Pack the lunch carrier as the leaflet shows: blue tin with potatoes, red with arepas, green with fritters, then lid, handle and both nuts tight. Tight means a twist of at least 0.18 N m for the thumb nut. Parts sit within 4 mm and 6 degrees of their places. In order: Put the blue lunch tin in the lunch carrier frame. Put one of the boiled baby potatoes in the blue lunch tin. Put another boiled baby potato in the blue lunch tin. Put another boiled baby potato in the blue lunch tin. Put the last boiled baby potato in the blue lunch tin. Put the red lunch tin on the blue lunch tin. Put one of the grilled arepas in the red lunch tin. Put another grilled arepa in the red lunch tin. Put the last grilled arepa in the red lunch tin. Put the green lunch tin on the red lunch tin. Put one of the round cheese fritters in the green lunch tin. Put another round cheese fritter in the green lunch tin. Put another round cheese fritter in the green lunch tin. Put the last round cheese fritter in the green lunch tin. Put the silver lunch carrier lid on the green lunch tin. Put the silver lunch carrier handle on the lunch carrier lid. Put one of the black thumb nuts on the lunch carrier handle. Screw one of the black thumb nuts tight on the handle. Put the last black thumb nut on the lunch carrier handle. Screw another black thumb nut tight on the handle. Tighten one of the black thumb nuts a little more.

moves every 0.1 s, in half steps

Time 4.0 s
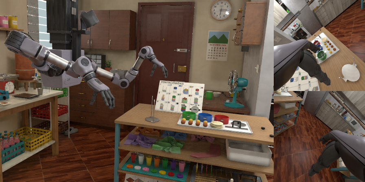C510 R463580555500600500596500470096t515488623i526605624m505606625r484606622l460602603e361506549 L548562741500600500404500529096t515512623i526395624m505394625r484394622l460398603e478578750

hold
R500496500 L500494500
R500482500e500482500 L500482500e500482500
R500464500e500464500 L500466500e500466500
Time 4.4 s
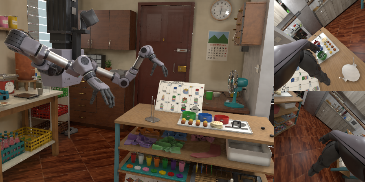C510 R463578555500600500596500470096t515488623i526605624m505606625r484606622l460602603e361505549 L548559741500600500404500529096t515512623i526395624m505394625r484394622l460398603e478577750

R500450500e499452502 L500452500e501454498
R500448500e498450503 L500448500e504450498
R500450500e499452502 L500450500e504452498
R500458500e500458500 L500458500e500458500
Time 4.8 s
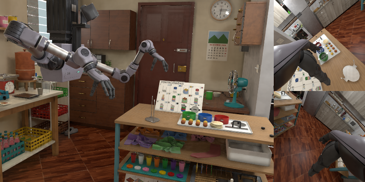C510 R463567555500600500596500470096t515488623i526605624m505606625r484606622l460602603e361495550 L548549741500600500404500529096t515512623i526395624m505394625r484394622l460398603e479567749

R500462500e501460498 L500460500e500460500
R500464500e501462498 L500464500e499462502
R500470500e502466497 L500470500e495466504
R500486500 L500486500e495482504
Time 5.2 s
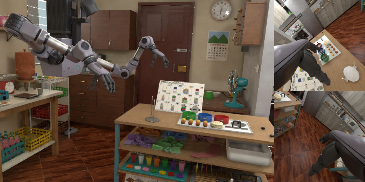C510 R463560555500600500596500470096t515488623i526605624m505606625r484606622l460602603e361487549 L548542741500600500404500530096t515512623i526395624m505394625r484394622l460398603e478559750

hold
hold
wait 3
Rr500499500
Rr502480500l502492504
